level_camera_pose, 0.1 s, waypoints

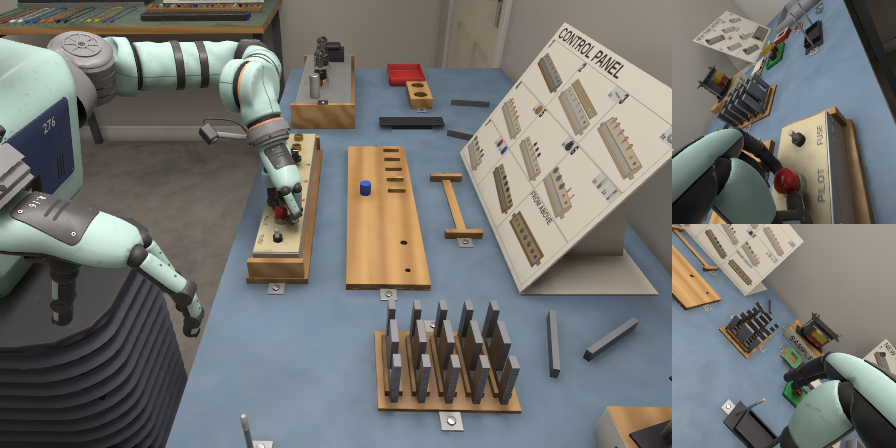R -162 261 245, -1 100 0, 100 1 -1, 81, tips 13 -10 103, 18 89 104, 3 90 105. L -83 415 587, 0 100 0, -58 0 81, 9, tips 17 -23 91, 15 -53 92, 6 -38 53. Base. Camera 457, -1 59 81, 100 1 0
R460565311499600500600501499081t500500500i500500500m500500500 L479604397500600500442500581009t500500500i500500500m500500500 B500500500

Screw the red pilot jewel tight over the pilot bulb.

R459565311500600500600500499081 L478604396500600500442500581000t499499500i500501500
